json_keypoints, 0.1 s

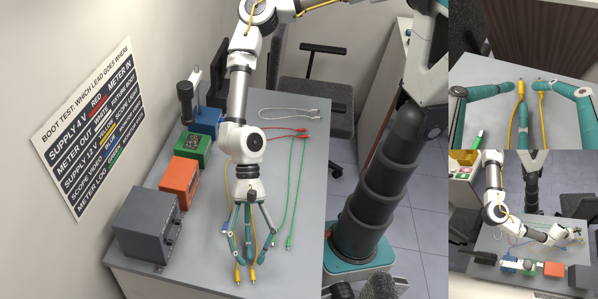R 494 214 842, 8 70 -71, 82 -45 -36, 32, tips 0 -23 199, 20 11 200, -20 11 199. Base. Camera 625 592 1635, -12 -69 -71, -99 16 0
{"arm": {"points": [484.1, 130.0, 926.4, 472.4, 226.2, 851.0, 515.2, 202.4, 832.2], "thumb": [0.0, -22.6, 199.3], "index": [19.6, 11.2, 199.6], "middle": [-19.6, 11.4, 199.4]}, "base": [0.0, 0.0, 0.000]}

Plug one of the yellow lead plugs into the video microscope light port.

{"arm": {"points": [484.1, 129.9, 926.3, 475.4, 224.6, 849.6, 512.6, 203.7, 833.2], "thumb": [0.0, -19.5, 199.3], "index": [17.7, 10.2, 199.6], "middle": [-9.6, 5.4, 199.4]}, "base": [-0.1, 0.0, 0.000]}
